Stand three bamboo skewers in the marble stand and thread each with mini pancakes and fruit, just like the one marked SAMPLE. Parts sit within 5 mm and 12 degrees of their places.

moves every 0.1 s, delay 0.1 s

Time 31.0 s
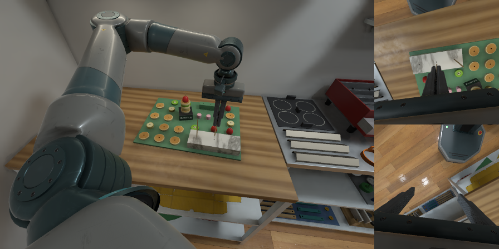C545 R617589253500600500432500573128e652559186 L529611362500600500402500521003e446536378 E547544

L500513498
L500516498
L500514499
L499511499
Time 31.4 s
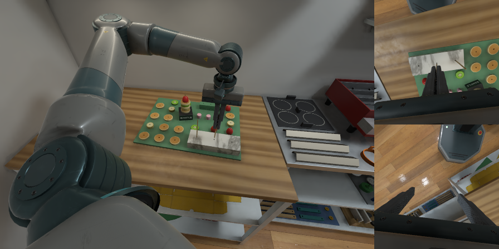C545 R616589253500600500432500573128e652559186 L529616361500600500402500521003e447537379 E547544

L499510499
hold
hold
hold
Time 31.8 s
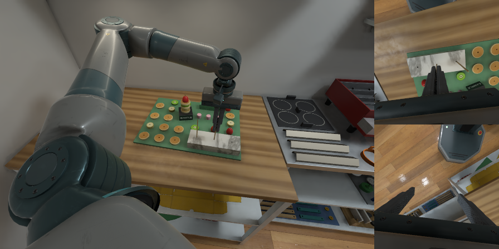C545 R616589253500600500432500573128e652559186 L529619361500600500402500521003e447539379 E547544

hold
L499507500
L499514500
L499517499
L500515499500500500516
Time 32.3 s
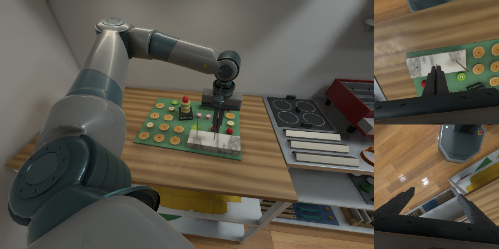C545 R616589253500600500432500573128e652559186 L529621362500600500402500521003e447540379 E547544

L500509499
hold
hold
hold
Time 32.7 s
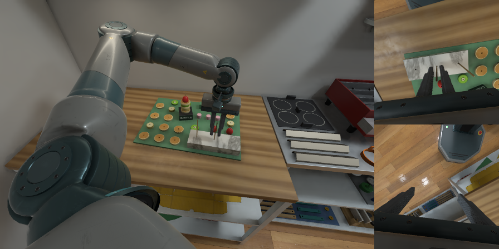C545 R616589253500600500432500573128e652559186 L529625362499600500402499521019e448542380 E547544

hold
L500486500e501491499
L500472501
L501455505
L501447510
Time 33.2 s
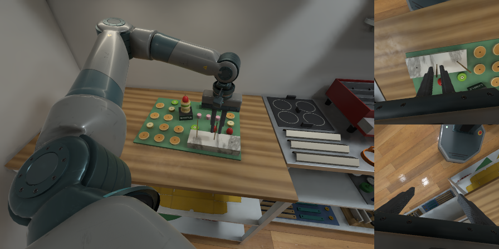C545 R616589253500600500432500573128e652559186 L529620362500600500402500521019e447540379 E547544

L505455526
L508470542500500500500e504490499
L511485556e510496501
L512493562e514499502
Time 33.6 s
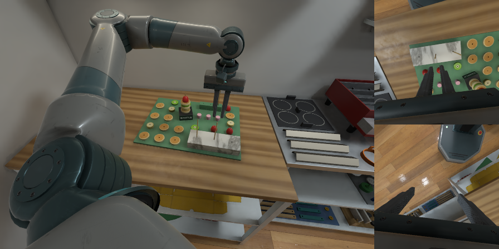C545 R617589253500600500432500573128e652559186 L532606372500600500402500521019e446535379 E547544

L513496564e516500502
L513497564
L513497564
L513497564
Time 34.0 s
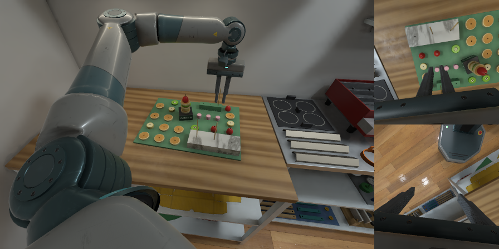C545 R616589253500600500432500573128e652559186 L536605393500600499402500521019e451535379 E547544

L513497564
L512498562
L510498554
L508499542
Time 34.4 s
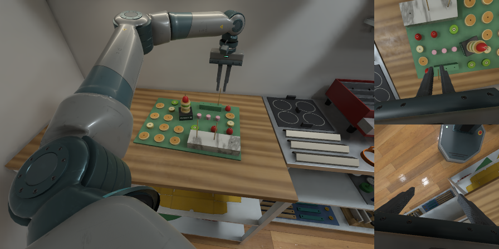C545 R616589253500600500432500573128e652559186 L540604415500600499402500521019e461536380 E547544

L505498525
hold
hold
hold
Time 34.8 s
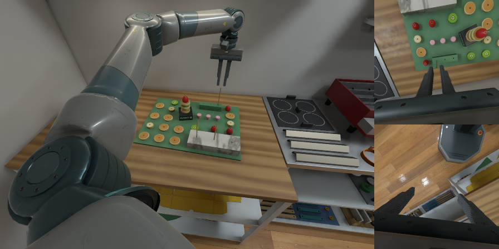C545 R616589253500600500432500573128e651559186 L542604423500600499402500521019e468537379 E547544

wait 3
L500499499
hold
L500499499
hold
L500499499
L500499499
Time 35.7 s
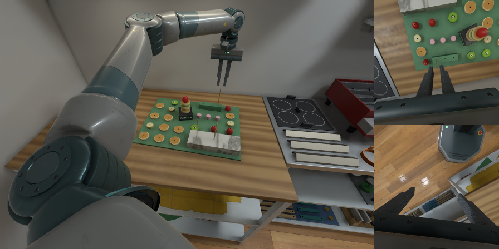C545 R616589253500600500432500573128e652559186 L542604424500600500402500521019e468537380 E547544

hold
L500501499
L499509499
L499521499
L499537499e503516502
L499548499e503520502
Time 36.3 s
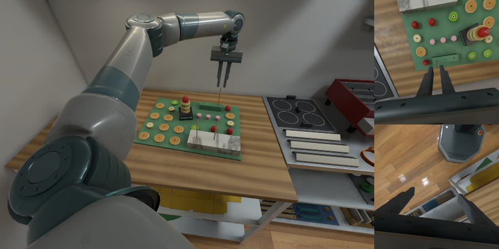C545 R616589253500600500432500573128e652559186 L542607424500600500402500521019e469538380 E547544

L499547499e504521502
L499537499e505519502
L499522499e504512501
Le503506500
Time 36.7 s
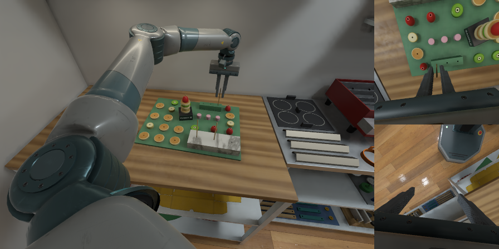C545 R616589253500600500432500573128e652559185 L542622424500600500402500521019e469545380 E547544

hold
L500499499500500500481
hold
hold
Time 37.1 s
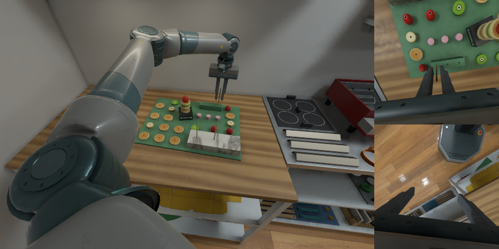C545 R616589253500600500432500573128e652559186 L542625424500600500402500521014e469546381 E547544

hold
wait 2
L499490499
L499480499
L499468499
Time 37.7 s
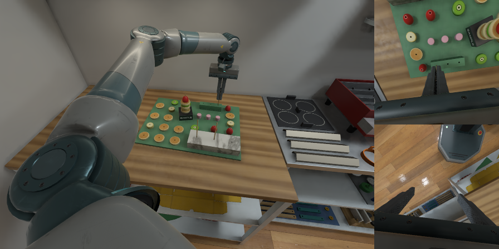C545 R616589253500600500432500573128e652559186 L542625424500600500402500521003e469545381 E547544

L500463495
L501471476
L503482453
L504493436e482490499
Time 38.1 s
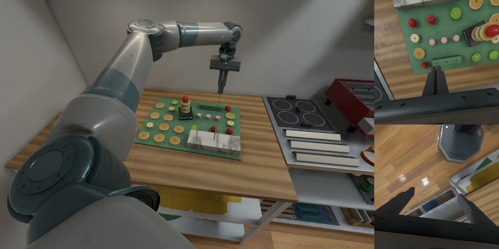C545 R616589253500600500432500573128e652559186 L542614422500600500402500521003e467541380 E547544

L506496429
L506497427
L506498427
L505498427
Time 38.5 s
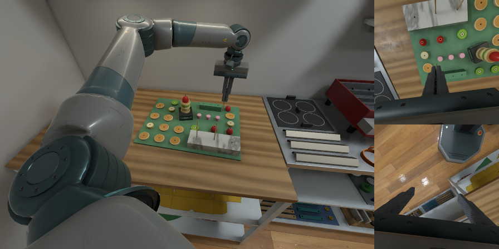C545 R616589253500600500432500573128e652559186 L544613400500600501402500521003e461538380 E547544

L505498427e505494499
L505498427e508493499
L505498429e515491498
L505498439
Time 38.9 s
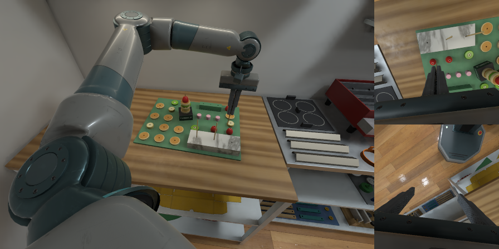C545 R616589253500600500432500573128e652559186 L546612377500600501402500521003e461536380 E547544

L504498452499500500500
L502499470
L500499484
hold
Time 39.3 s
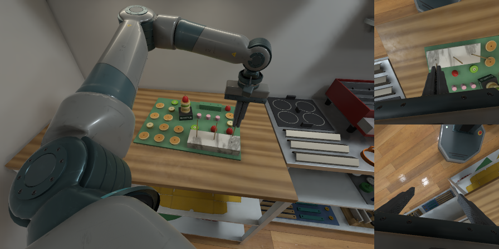C545 R616589253500600500432500573128e651559186 L548611360500600501402500521003e466533379 E547544

hold
hold
L500507499
L499514499
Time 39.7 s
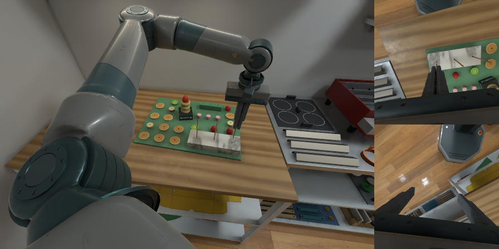C545 R616589253500600500432500573128e652559186 L548611358500600500402500521003e466533379 E547544

L499517499
L499514499
L499511499
L499510499
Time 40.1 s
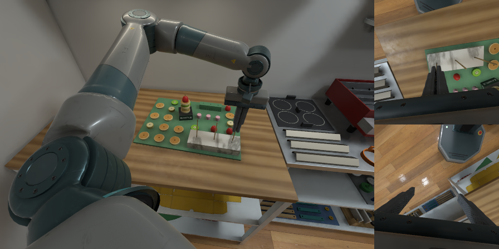C545 R616589253500600500432500573128e652559186 L548616358500600500402500521003e466536380 E547544

hold
hold
hold
hold
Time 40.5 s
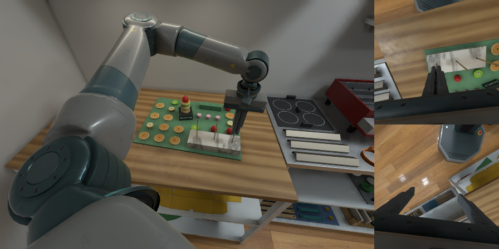C545 R616589253500600500432500573128e652559186 L548619358500600500402500521003e467537380 E547544

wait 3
L499500500
hold
hold
L499499499
hold
hold
L499506499
L499514499
L499517499
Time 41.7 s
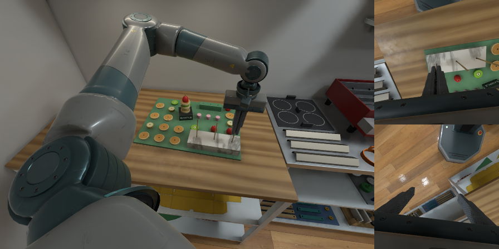C545 R616589253500600500432500573128e652559186 L547620358500600500402500521003e467537380 E547544

L499515500500500500516
L499509500
hold
hold
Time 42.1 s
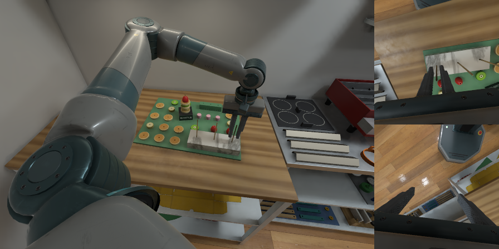C545 R616589253500600500432500573128e652559186 L547625358500600500402500521019e467540380 E547544

L500499499
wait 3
L499486499500500500540e500491499
L499471499e498484498
L498453500e496475496
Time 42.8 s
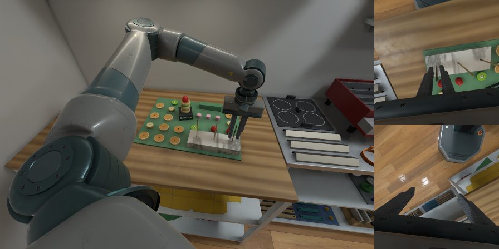C545 R616589253500600500432500573128e652559186 L547625358500600500402500521019e467540380 E547544

L494444501
L479452508
L461468516500500500500
L447484524
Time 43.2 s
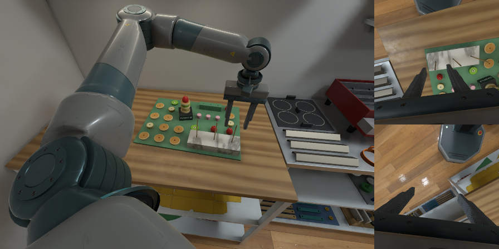C545 R616589253500600500432500573128e651559186 L545609359500600500402500521059e463532379 E547544

L440494527
L438501527e437512492
L439507526
L444519524
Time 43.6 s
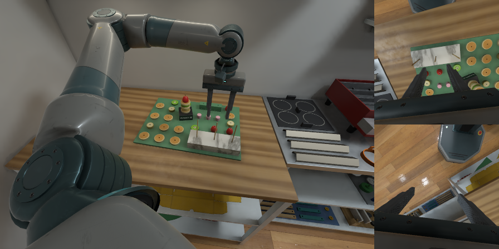C545 R616589253500600500432500573128e652559186 L527605367501600500402501521059e442535377 E547544

L449531522
L452541521
L454545520
L454545520
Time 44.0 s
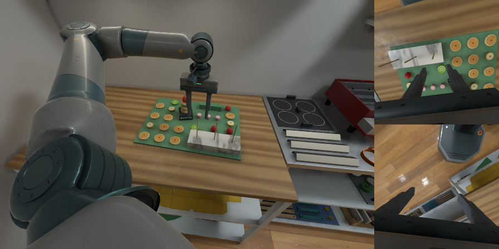C545 R617589253500600500432500573128e652559186 L509614376500600500402500521059e424543373 E547544

L455544519
L461537516
L470529512
L482517507
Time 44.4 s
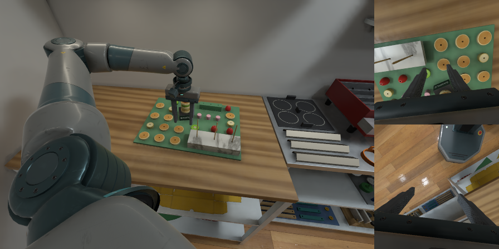C545 R617589253500600500432500573128e652559186 L495629382500600499402500521059e411551368 E547544

hold
hold
L499499499
hold
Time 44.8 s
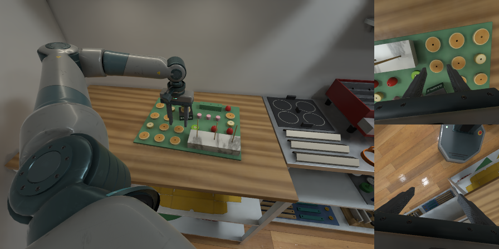C545 R617589253500600500432500573128e652559186 L490633384500600500402500521059e408552366 E547544

hold
L500511499
L500522499e507500503
L500527499
L500523499
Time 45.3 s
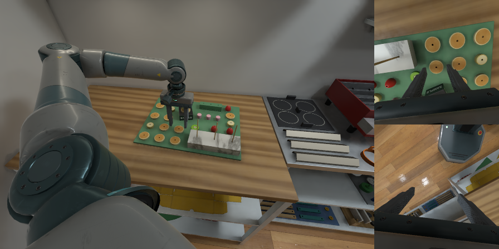C545 R617589253500600500432500573128e652559186 L490637385500600500402500521059e409553367 E547544

L500514499
hold
hold
L500499498500500500486
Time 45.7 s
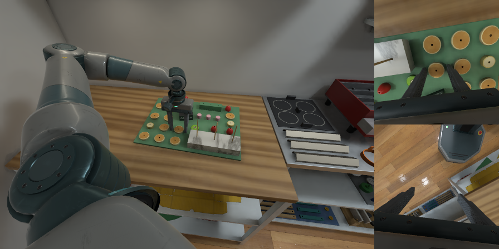C545 R617589253500600500432500573128e652559186 L490643385500600500402500521059e410553367 E547544

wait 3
L500499499500500500497
hold
hold
L501487498
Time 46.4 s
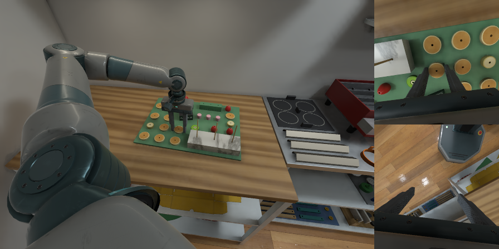C545 R617589253500600500432500573128e652559186 L490643384500600500402500521047e410553367 E547544

L503474496
L508459491
L513450486
L517445483
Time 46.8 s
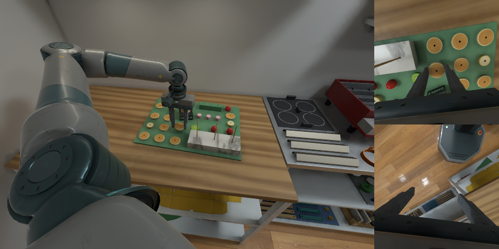C545 R617589253500600500432500573128e652559186 L492635383500600500402500521047e409552367 E547544

L519444482
L519444481e518481508
L520446479500500500500e520477508
L525453475
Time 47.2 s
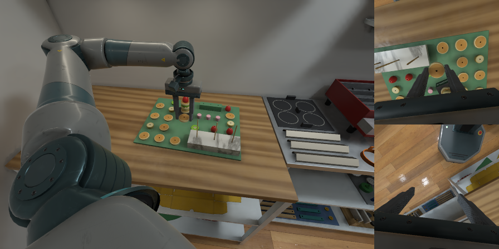C545 R617589253500600500432500573128e652559186 L498616377500600500402500521047e413548369 E547544

L529463471
L530478471
L526490475
L517498483
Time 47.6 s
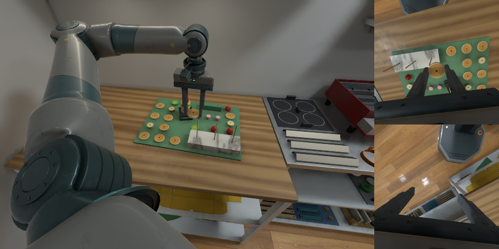C545 R617589253500600500432500573128e652559186 L507605369500600500402500521047e421541372 E547544

hold
hold
hold
hold
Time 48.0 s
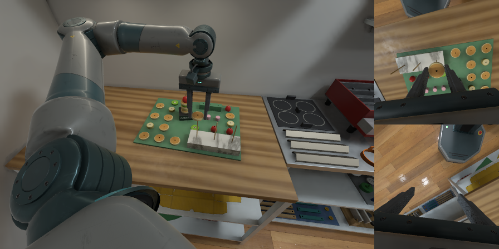C545 R617589253500600500432500573128e652559186 L511605366500600500402500521047e426539374 E547544

hold
L500503499
L500508499
L499512499
L499515499
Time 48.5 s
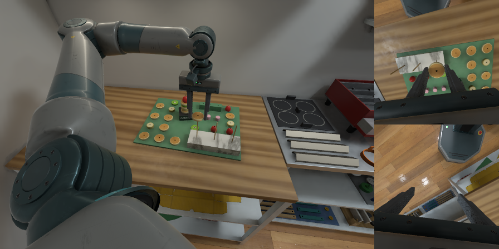C545 R617589253500600500432500573128e652559186 L511606366500600500402500521047e426539374 E547544

L500521499
L500528499
L500537499e504511503
L500543500e506511503
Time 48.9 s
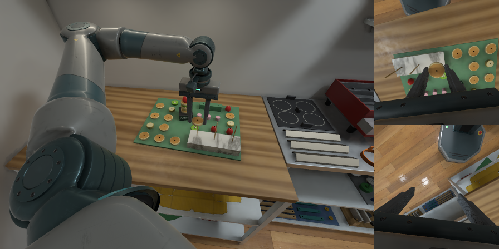C545 R617589253500600500432500573128e652559186 L511613366500600500402500521047e426542374 E547544

L500545500
L500543500
L500534500
L500523499500500500512
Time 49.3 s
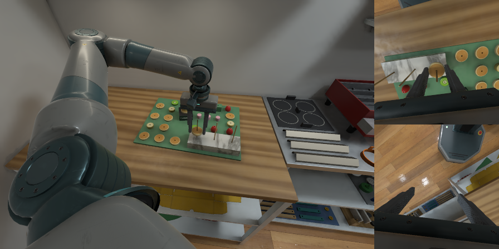C545 R617589253500600500432500573128e652559186 L511628366500600500402500521047e428546375 E547544

L500512499
hold
hold
hold
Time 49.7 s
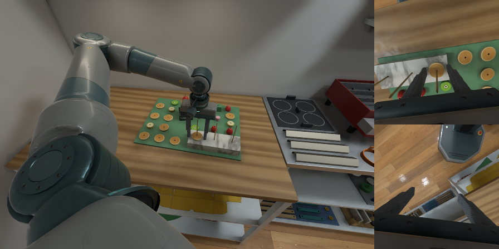C545 R617589253500600500432500573128e652559186 L511635366500600500402500521059e429549376 E547544

hold
L500485499
L499470499
L497452499
L493441499e491482495
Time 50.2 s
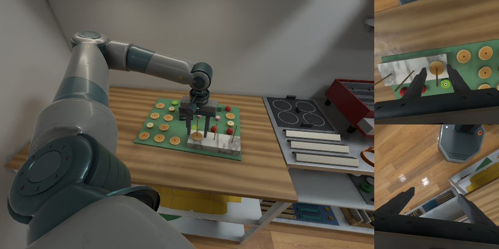C545 R617589253500600500432500573128e652559186 L511629366500600500402500521059e428548375 E547544

L489435499e487479493
L483437499
L468457500
L455483500
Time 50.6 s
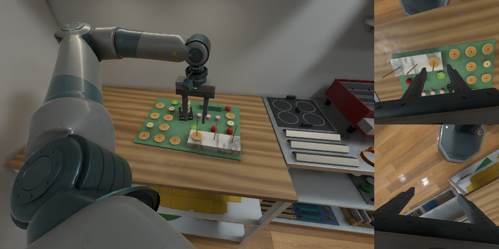C545 R617589253500600500432500573128e652559186 L507608366500600500402500521059e423541373 E547544

L454517500
L462542500
L472558500
L477561500
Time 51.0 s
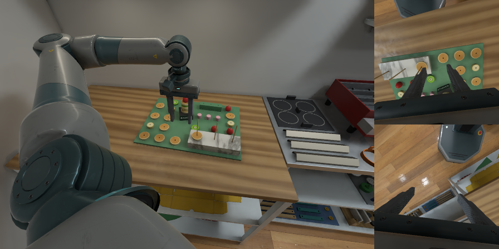C545 R617589253500600500432500573128e652559186 L494614367500600500402500521059e410547367 E547544

L481554499
L485541499
L490525499
hold
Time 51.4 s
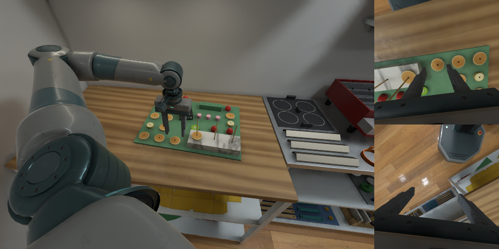C545 R617589253500600500432500573128e652559186 L487632367500600499402500521059e404553363 E547544

hold
hold
hold
hold
L500511499
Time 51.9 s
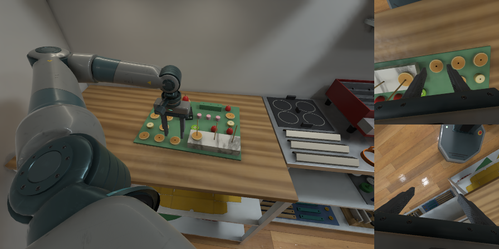C545 R617589253500600500432500573128e652559186 L487633367500600500402500521059e403554363 E547544

L500523499
L500528498
L500523499
L500514499
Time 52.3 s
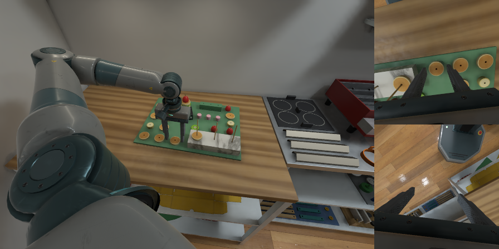C545 R617589253500600500432500573128e652559186 L487641367500600499402500521059e404555364 E547544

hold
hold
L500499499501500500486
hold
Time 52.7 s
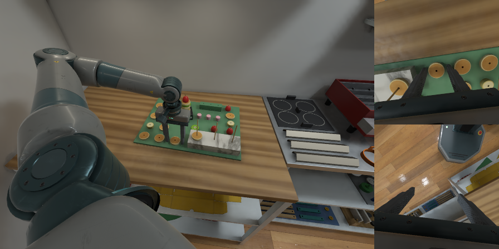C545 R617589253500600500432500573128e652559186 L487643367500600500402500521059e404555364 E547544

hold
hold
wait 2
L502485499e501495500
Re501500500 L504470498e501491500
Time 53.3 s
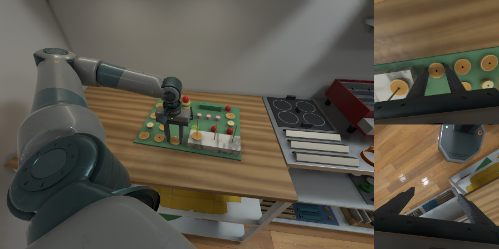C545 R617589253500600500432500573128e652559186 L487643367500600500402499521047e404555364 E547544

L510452498
L515442497
L519435496
L521433496
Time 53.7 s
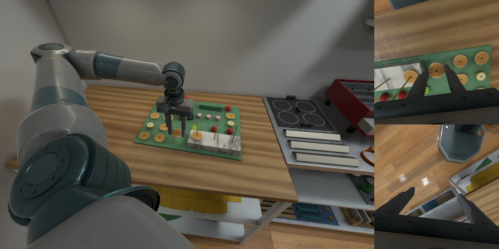C545 R617589253500600500432500573128e652559186 L490628367500600501402500520047e405552365 E547544

L525435495
L531440495e534471516
L544457493e548468520
L557475491e560470523
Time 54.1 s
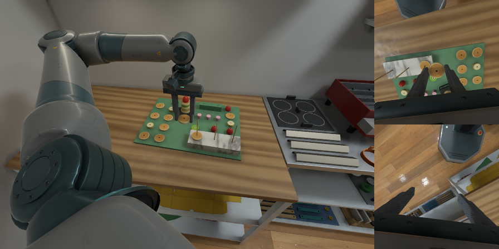C545 R617589253500600500432500573128e652559186 L499607366500600500402500521047e413545368 E547544

L566490490e570474523
L567498490e571478519
L558503491e561485514
L543506492500500499500e547490508
